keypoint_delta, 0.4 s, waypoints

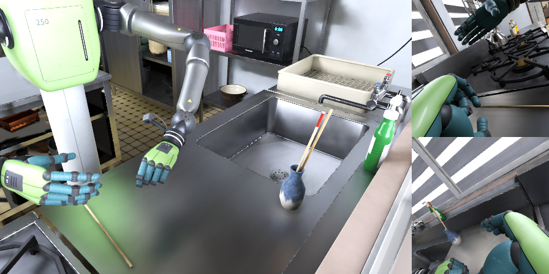R -254 374 499, 69 29 66, 69 -1 -72, 96, tips 15 -12 123, 21 106 124, 4 106 125, -13 107 122, -28 104 102. L -162 522 611, -35 84 -41, 18 49 85, 8, tips 17 -31 106, 18 -64 108, 7 -43 74, -10 -40 66, -21 -39 59. Camera 1418, 1 51 86, 100 -1 0

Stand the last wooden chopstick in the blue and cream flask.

R500500500 L408515449551525563526537558t500501500i500500500m500500500r500500500l500500500
